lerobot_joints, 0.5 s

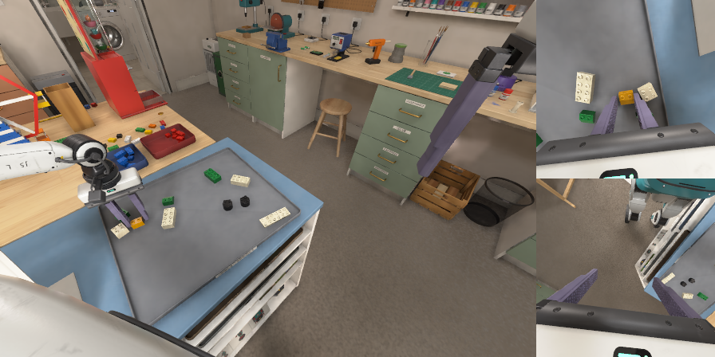R joints 109 36 -73 98 -69 115 -111, 410 -163 1188, 0 0 -100, 0 100 0, 128. L joints 68 87 -92 95 -94 66 -119, 359 529 825, 0 0 -100, -79 62 0, 37. Torso joints 398. Base. Head 20 45. Camera 146 28 1369, 66 24 -71, 34 -94 0
{"right_j1.pos": 108.9, "right_j2.pos": 35.8, "right_j3.pos": -72.6, "right_j4.pos": 97.7, "right_j5.pos": -69.1, "right_j6.pos": 115.1, "right_j7.pos": -111.0, "right_grip.pos": 100, "left_j1.pos": 68.2, "left_j2.pos": 86.6, "left_j3.pos": -92.4, "left_j4.pos": 94.6, "left_j5.pos": -93.7, "left_j6.pos": 66.0, "left_j7.pos": -119.3, "left_grip.pos": 29, "t1.pos": 397.5, "forward.pos": 0.0, "left.pos": 0.0, "turn_left.pos": 0.0, "pan.pos": 19.9, "tilt.pos": 45.1}

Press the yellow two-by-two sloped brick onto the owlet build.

{"right_j1.pos": 108.9, "right_j2.pos": 35.8, "right_j3.pos": -72.6, "right_j4.pos": 97.7, "right_j5.pos": -69.1, "right_j6.pos": 115.1, "right_j7.pos": -111.0, "right_grip.pos": 100, "left_j1.pos": 68.0, "left_j2.pos": 86.8, "left_j3.pos": -92.5, "left_j4.pos": 95.6, "left_j5.pos": -94.1, "left_j6.pos": 65.7, "left_j7.pos": -118.3, "left_grip.pos": 0, "t1.pos": 397.5, "forward.pos": 0.0, "left.pos": -0.1, "turn_left.pos": 0.0, "pan.pos": 19.8, "tilt.pos": 45.0}
